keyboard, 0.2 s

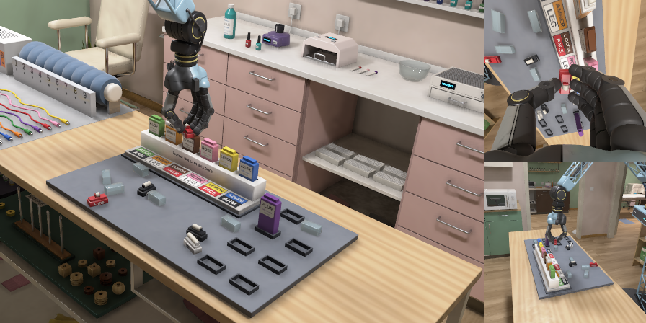R -104 642 1499, 4 100 2, 86 -5 50, 14, tips 0 -19 176, 30 14 178, 0 18 178, -30 17 177. Camera 1692, 3 44 90, 100 -8 0

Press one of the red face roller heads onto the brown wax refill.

> d3 r8 w30 q8 x14
